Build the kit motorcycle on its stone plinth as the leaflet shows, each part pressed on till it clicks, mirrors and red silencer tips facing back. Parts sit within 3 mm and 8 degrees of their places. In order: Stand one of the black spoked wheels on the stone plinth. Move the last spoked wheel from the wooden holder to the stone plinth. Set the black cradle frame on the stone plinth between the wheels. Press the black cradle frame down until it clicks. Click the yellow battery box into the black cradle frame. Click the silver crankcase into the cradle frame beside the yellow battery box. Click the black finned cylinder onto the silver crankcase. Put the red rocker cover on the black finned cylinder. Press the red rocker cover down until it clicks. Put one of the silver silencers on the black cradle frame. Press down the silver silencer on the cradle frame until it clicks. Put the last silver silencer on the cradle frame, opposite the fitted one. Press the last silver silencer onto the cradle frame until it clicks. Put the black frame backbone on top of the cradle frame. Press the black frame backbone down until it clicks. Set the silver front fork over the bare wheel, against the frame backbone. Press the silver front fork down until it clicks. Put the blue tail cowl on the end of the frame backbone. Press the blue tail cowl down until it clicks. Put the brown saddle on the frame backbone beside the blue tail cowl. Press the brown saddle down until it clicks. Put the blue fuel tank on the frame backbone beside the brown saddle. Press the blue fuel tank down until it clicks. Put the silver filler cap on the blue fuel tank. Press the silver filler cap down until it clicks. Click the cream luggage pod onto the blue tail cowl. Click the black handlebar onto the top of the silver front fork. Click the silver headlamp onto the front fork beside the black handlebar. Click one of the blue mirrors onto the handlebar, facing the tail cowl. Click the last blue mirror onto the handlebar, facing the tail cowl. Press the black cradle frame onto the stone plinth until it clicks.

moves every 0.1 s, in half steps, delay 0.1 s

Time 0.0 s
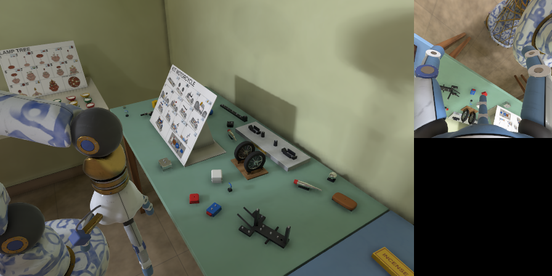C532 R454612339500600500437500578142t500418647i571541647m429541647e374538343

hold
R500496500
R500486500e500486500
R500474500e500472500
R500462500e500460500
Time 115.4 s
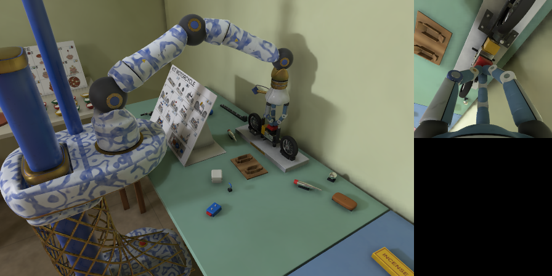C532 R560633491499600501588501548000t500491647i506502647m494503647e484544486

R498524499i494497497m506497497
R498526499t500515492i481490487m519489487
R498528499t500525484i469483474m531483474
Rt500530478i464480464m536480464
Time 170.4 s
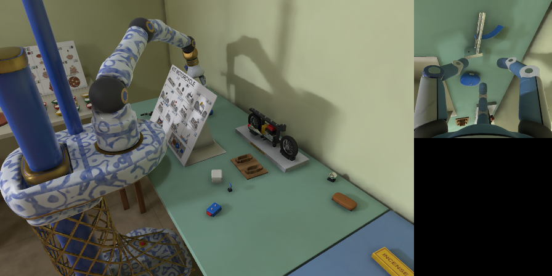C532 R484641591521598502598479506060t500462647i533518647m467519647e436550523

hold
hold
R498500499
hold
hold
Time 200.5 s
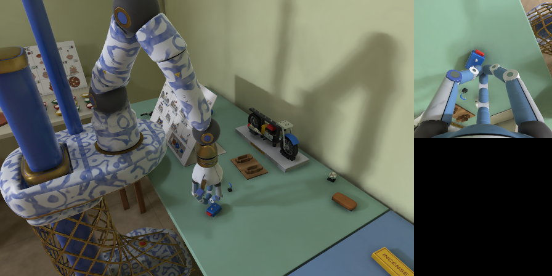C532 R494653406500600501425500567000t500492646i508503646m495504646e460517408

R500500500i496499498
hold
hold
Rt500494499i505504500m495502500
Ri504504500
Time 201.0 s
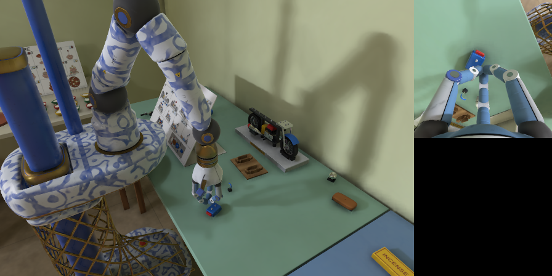C532 R495653406500600500426500567000t500492646i508503646m495505646e460517408

Rt500494499i505504500m495502500
Rt500492500i505503501m495502500
Rt500491501i503502501m494502500
Rt500490502
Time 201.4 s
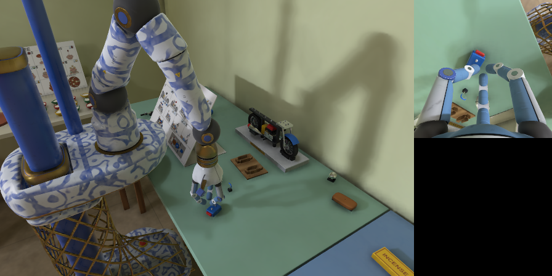C532 R495653406500600500426500567014t500483645i514507646m490507646e460517408

Rt500489502m496502501
Rt500489501
Rt500490500
Rt500490500
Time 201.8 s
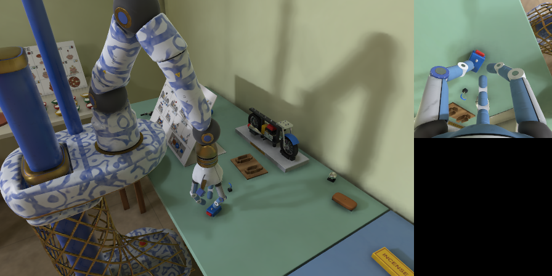C532 R495653406500600500426500567028t500468647i515508647m485509647e460517408

Rt500489500
hold
hold
Rt500498500
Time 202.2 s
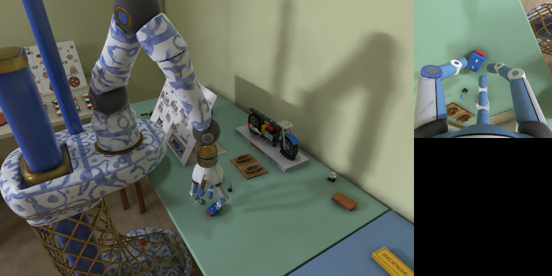C532 R495653406500600500426500567035t500457647i515508647m485509647e460517408

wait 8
R502506501
R504514502499498497500
R504526502
R504532502
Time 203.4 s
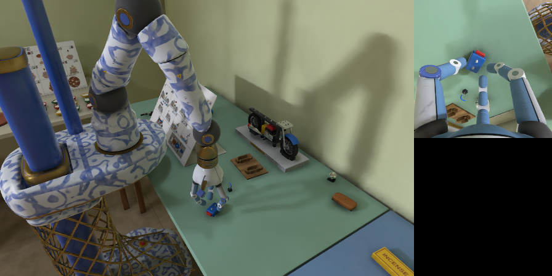C532 R495655406500600500425500567035t500457647i515508647m485509647e461518408

R502526501500498500500
R502516501
hold
hold
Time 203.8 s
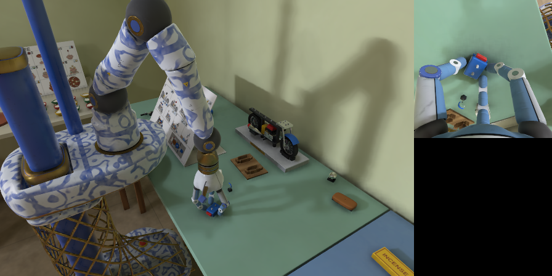C532 R495660406501600500425500566035t500457647i515508647m485509647e466522408

hold
Rt500503500i498499500m503498500
Rt500505500i496498500m505497500
hold
Rt500505500i495498500m505497500
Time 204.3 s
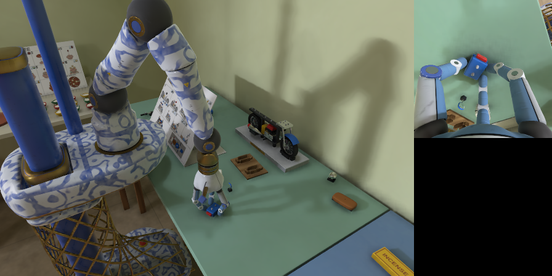C532 R496660406501600500425501566029t500460647i513507647m488507647e466522408

Rt500505500i495498500m505497500
Rt500499500i495497500m503498500
Rt500502499i497498498m504498498
Rt500508498i492495495m509494494
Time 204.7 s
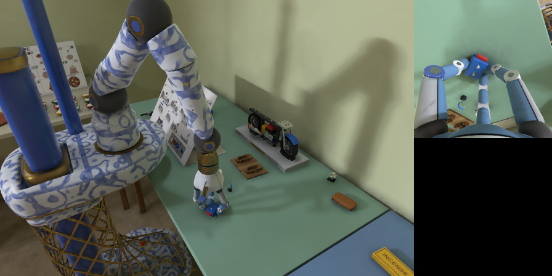C532 R496660407501600500425501566023t500461647i508505647m491506648e466522408

Rt500514497i488492491m514491490
Rt500515496i486491490m515490489
Rt500515496m514490491
hold
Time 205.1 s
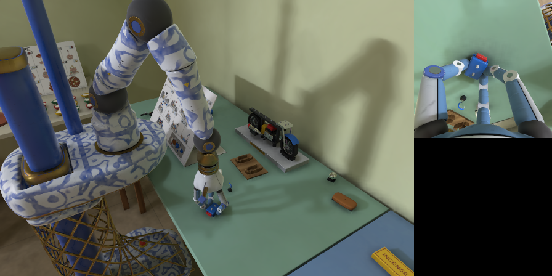C532 R495660406501600500425501566018t500463647i506504645m494505645e466522408

R500498500i488492492
R499490502500502500500m513491491
R502482505500504500500
R513468519500510500500
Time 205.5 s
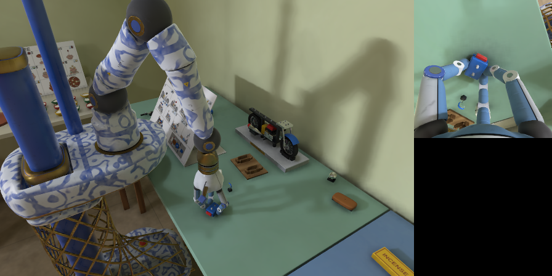C532 R495659407501600500425501566018t500463647i506504645m494505646e465520408

R526460539500520500500
R540456565500534500500
R553458585500546500500
R561460600500552500500
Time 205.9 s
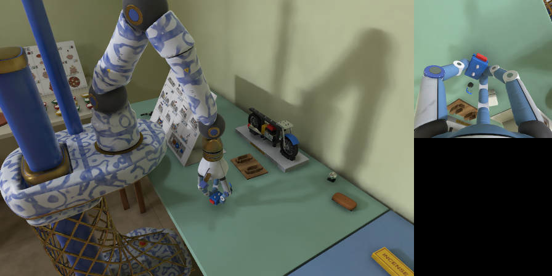C532 R500652414501600500435501576018t500464647i506504645m494505646e464516415

R565464606502554501500
R568466609502556501500
R569466607500558500500
R568466609500558500500m512490491
